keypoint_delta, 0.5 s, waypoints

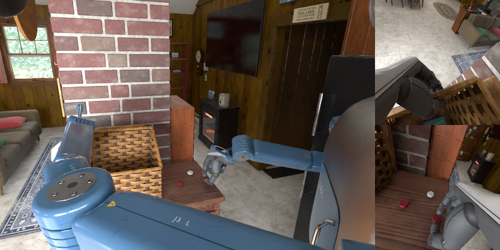R 94 595 954, -37 93 -4, -16 -2 99, 12, tips 24 42 154, 25 87 157, 9 62 95, -14 57 85, -30 57 77. L -433 449 868, 11 67 73, 93 -34 16, 11, tips 21 -47 175, 30 -77 177, 6 -82 178, -18 -83 173, -39 -79 155. Camera 617, 1 32 95, 100 -2 0

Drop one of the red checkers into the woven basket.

R464402486500501506498499496t500503499i501497499m500501500r500501499l500500501 L482460472496500499517494503t504472490i499516493m500511495r501508497l501502499
